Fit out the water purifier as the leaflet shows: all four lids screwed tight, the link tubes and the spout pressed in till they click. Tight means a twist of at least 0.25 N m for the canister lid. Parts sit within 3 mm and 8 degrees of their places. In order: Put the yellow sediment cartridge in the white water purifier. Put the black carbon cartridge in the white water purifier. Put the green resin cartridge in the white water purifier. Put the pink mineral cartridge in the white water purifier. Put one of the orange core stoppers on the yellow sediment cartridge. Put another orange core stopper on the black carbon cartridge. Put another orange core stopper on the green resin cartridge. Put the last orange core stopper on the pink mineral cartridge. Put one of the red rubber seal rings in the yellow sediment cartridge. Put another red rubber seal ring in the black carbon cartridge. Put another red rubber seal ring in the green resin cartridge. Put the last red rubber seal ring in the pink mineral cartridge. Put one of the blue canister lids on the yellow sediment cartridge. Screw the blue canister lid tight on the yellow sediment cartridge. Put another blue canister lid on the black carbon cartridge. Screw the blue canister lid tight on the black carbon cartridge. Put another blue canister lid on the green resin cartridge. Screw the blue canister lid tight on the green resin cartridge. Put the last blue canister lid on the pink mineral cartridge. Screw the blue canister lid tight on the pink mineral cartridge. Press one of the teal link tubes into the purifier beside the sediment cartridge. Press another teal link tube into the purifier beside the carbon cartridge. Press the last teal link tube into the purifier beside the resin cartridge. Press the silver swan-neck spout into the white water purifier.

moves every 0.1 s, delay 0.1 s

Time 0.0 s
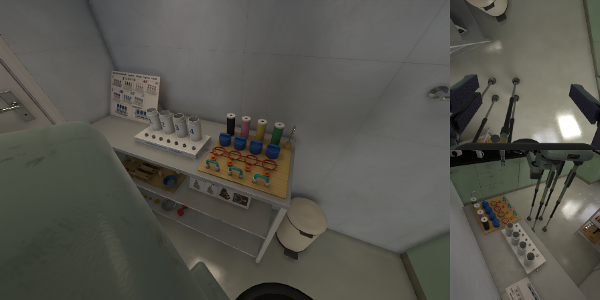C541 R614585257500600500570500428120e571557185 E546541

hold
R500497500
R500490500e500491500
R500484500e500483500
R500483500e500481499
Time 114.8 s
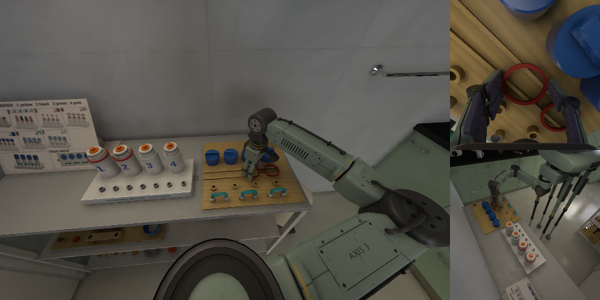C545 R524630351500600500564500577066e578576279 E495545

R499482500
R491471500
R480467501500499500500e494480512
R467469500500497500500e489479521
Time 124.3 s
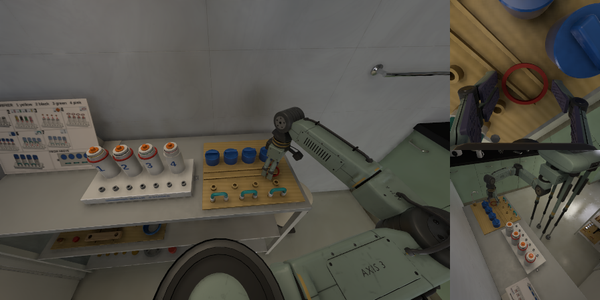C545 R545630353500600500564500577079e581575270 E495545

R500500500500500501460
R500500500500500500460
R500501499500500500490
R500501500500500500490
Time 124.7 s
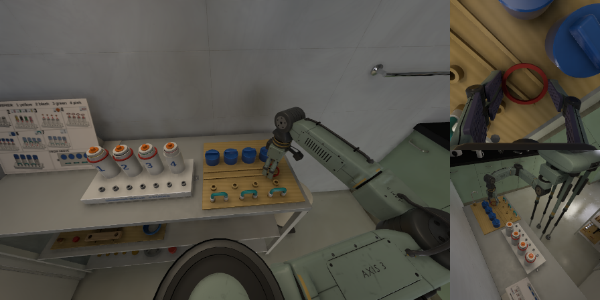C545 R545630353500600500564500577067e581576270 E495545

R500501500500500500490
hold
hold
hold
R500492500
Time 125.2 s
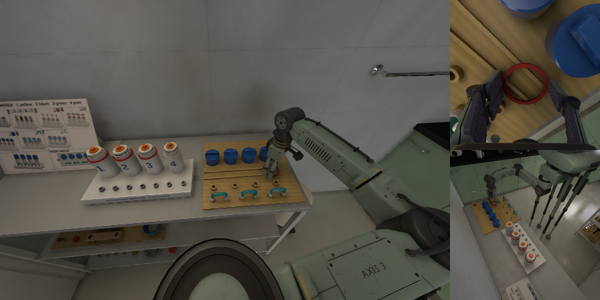C545 R545630353500600500564500577066e581576270 E495545

R498482500
R491472500500499500500e497483506
R481468500e495479511
R468469500500498500500e493480516
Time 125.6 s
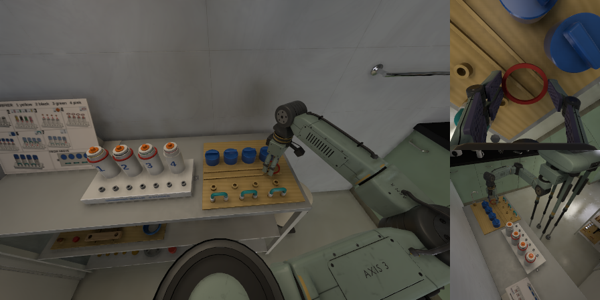C545 R543623353500600500564500577066e580572271 E495545

R458474500500497500500
R454477500500497500500
R453478501500496500500e487484527
R452478500499496500500e485482528
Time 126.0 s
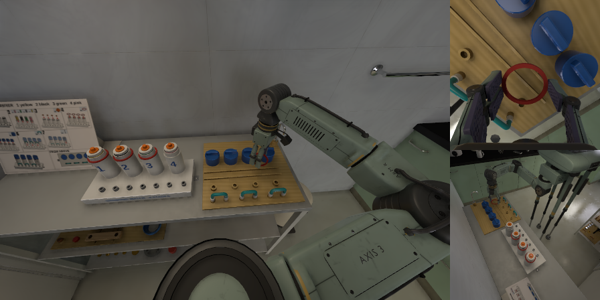C545 R529612353500600501561499579066e577565279 E495545

R454478500499496501500e484484527
R453477501500496501500e481484528
R453478501500496501500e479484528
R453478500500496501500e477483527
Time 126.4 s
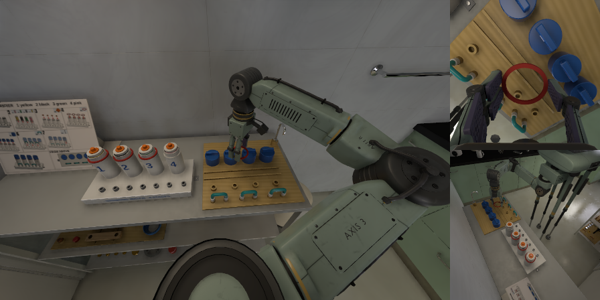C545 R506601353500600500556500583066e569557291 E495545

R454478500500496500500e476483526
R453478500500496500500e472483527
R453478500500496500500e470482525
R454478501500496501500e469483523
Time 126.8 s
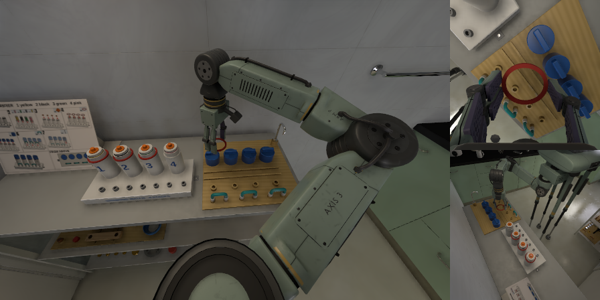C545 R484591353500600500550500586066e557549304 E495545

R454478501500496501500e467484522
R453478500501497501500e464485521
R454480500501497500500e463486519
R456483500500497500500e463487517
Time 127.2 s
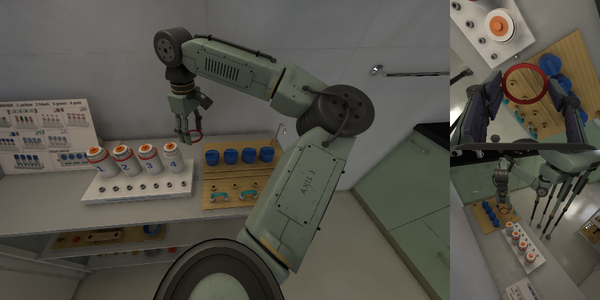C545 R464581353500600500546500589066e542541314 E495545

R459487500e466489514
R467495500501499501500
R477504500e483507512
R489510500500499501500e493515511
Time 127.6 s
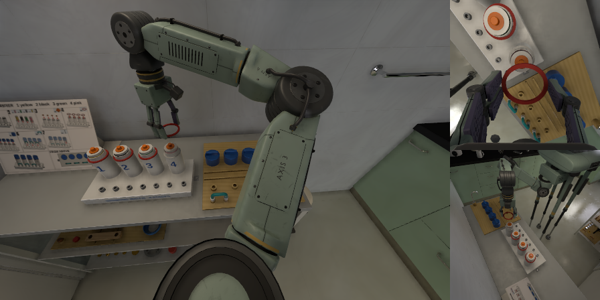C545 R446575353500600500543500590066e527537321 E495545

R497511500e499515509
R500507500e501509505
R500504500
hold
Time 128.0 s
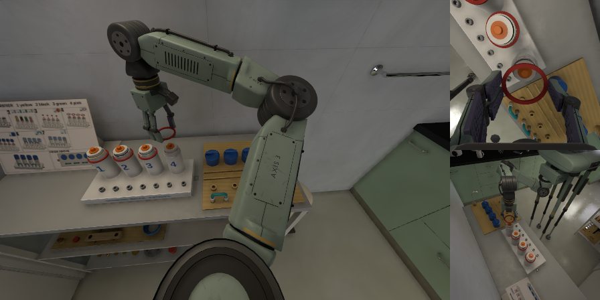C545 R443579353500600500542500591066e526542324 E495545

hold
hold
R500505500499500499500
R500513500
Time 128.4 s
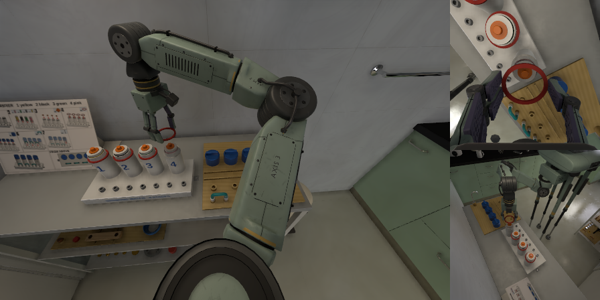C545 R443580353500600500542500591066e526542324 E495545

R500521500498500499500
R500526500498500499500
R500526500e503510503
R500525500e505508501
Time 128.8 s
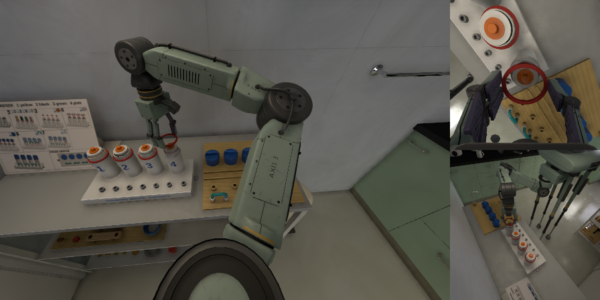C545 R443588353501600497542502591066e526547326 E495545

R500519500
R500514500
R500512500
R500512500
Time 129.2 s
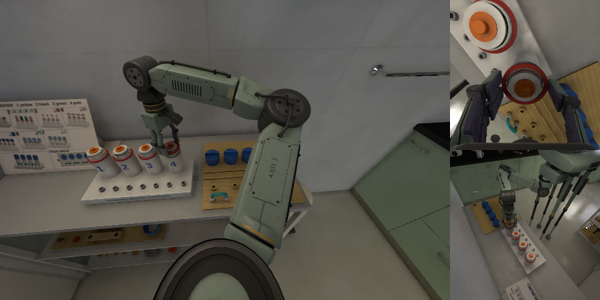C545 R443597353501600497542502591066e527550327 E495545

R500511500
R500507500
R500503500
hold
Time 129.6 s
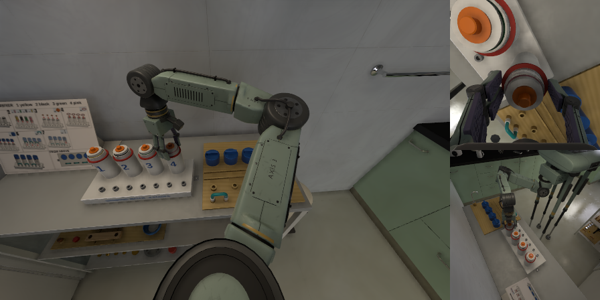C545 R443601353501600497542502591066e528552328 E495545

hold
R500501500500500500514
R500501500500500500510
R500501500
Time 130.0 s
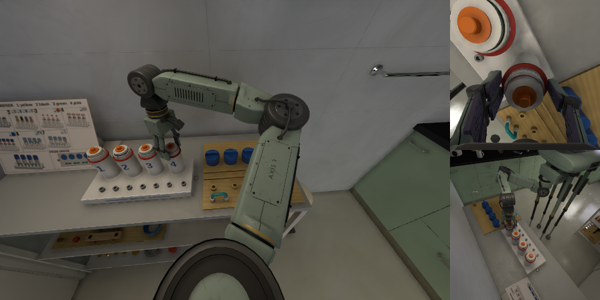C545 R443601353501600497542502591068e528553328 E495545

hold
R500495500
R500488500
R501477500500498500500e498487496
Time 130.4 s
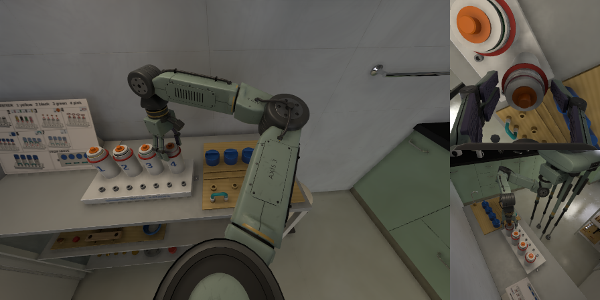C545 R443601353501600497542502591076e528552328 E495545

R504465501500494500500
R512464505500491500460
R522474510500490500460
R533487515501488500460e520502491
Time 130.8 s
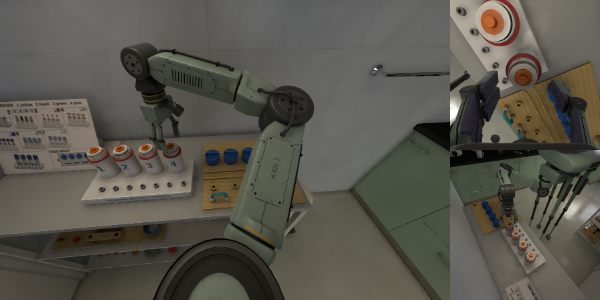C545 R446588354501600497535502594076e528547326 E495545

R540500517501486500461e526509490
R543513518501484500500e529517490
R541522518501484500500e529513487
R537527516500486500500e526507485
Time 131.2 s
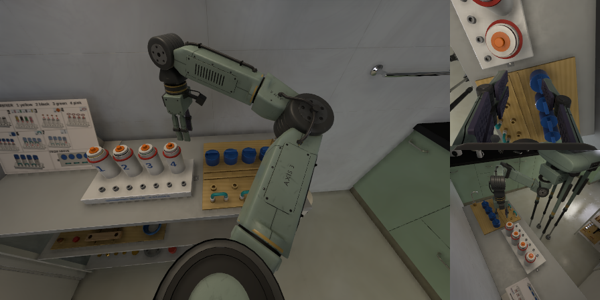C545 R462587361501600499514501599045e538551322 E495545

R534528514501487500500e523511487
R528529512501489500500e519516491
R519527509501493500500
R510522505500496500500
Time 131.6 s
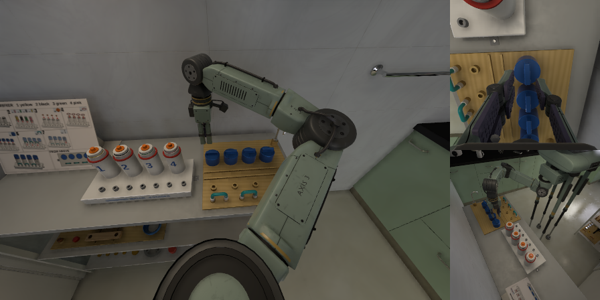C545 R476598367500600500496500600032e549557316 E495545

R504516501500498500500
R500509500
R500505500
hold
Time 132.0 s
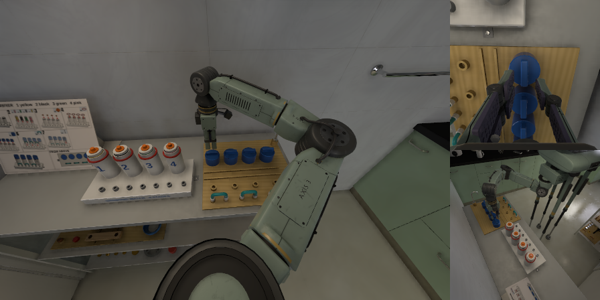C545 R479607369500600500490500600032e551562316 E495545

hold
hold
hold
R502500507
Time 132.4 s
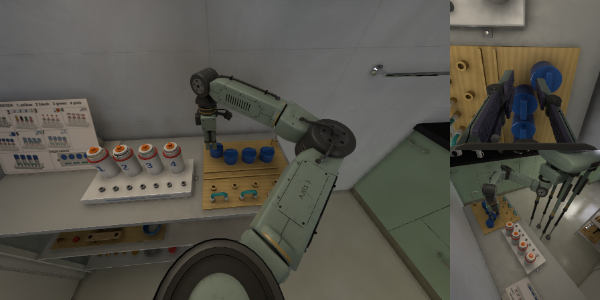C545 R479607369500600500490500600032e551562316 E495545

R505500515
R508501521500499500500
R508500523e494500505
R507500519e494497504
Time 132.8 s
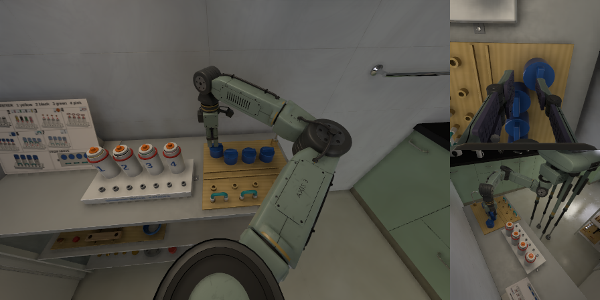C545 R481607374500600500490500599032e549563317 E495545

R505500513
R502500507
hold
hold
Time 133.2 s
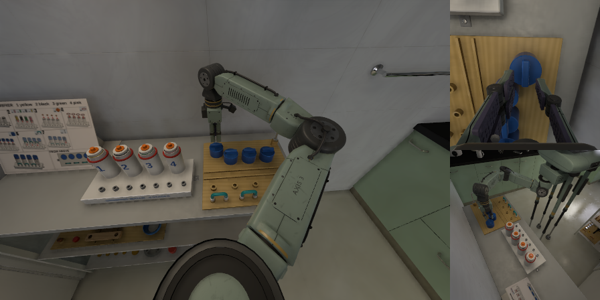C545 R484607381500600500490500599032e547562319 E495545

hold
R500506500
R500512500500502500500
R500518500
